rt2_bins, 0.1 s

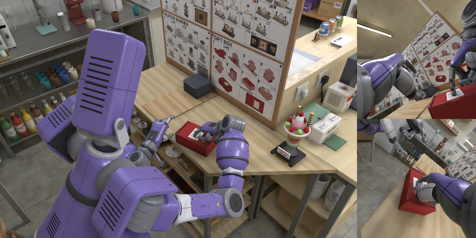R 525 32 909, 1 11 -99, 3 99 11, 0, tips 32 78 94, 28 112 121, 5 40 64, -10 38 58. L 430 145 995, 86 26 -44, -39 -22 -90, 41, tips 15 -8 125, 15 -85 126, 7 -43 74, -10 -40 66. Base. Camera -82 -570 1800, 46 60 -66, 76 -65 -6

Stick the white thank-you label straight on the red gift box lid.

0 128 128 130 128 128 128 255 128 128 128 128 128 128 128 128 128 128 128 128 128 128 128 128 128 128 146 128 128 128 128 128 128 128 128 128 128 128 128 128 128 128
